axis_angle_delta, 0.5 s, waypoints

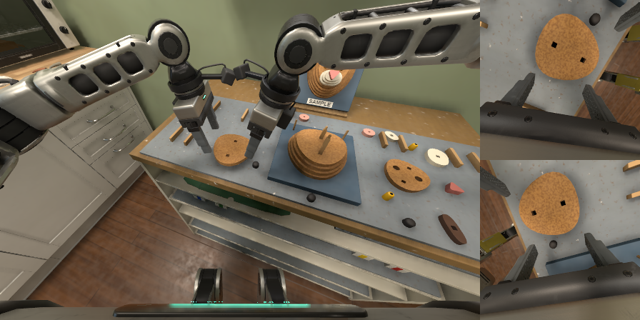R 408 -41 79, 9 20 -98, 91 -42 0, 81. L 438 79 69, -2 -21 -98, -99 11 0, 83. Base. Head 0 50. Camera 117 1 353, 64 0 -77, 0 -100 0

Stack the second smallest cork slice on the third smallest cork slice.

right position: 0.0 1.0 -1.3; rotation: -0.26 0.32 -0.91 1.4
left position: 0.0 -0.1 -0.3
base: 0.0 0.0 0.0
